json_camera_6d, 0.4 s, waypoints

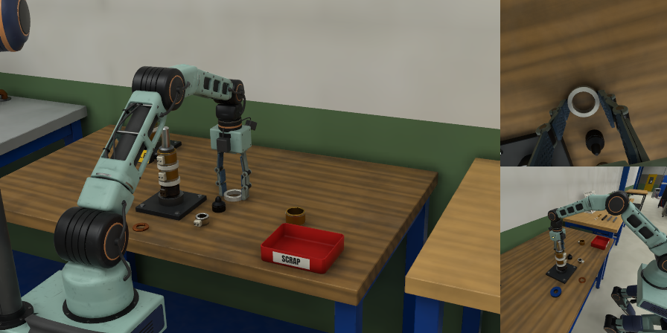R -45 64 1945, 4 93 37, 89 14 -44, 57. Base. Camera 818, -4 -92 -38
{"arm": {"position": [-0.045, 0.064, 1.945], "rotation": [0.461, -0.351, 0.815, 0.886, 0.136, -0.442], "gripper": 0.057}, "base": [0.000, 0.000, 0.000]}

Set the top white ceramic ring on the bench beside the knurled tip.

{"arm": {"position": [-0.045, 0.066, 1.945], "rotation": [0.458, -0.355, 0.815, 0.888, 0.136, -0.440], "gripper": 0.073}, "base": [0.000, 0.000, 0.000]}
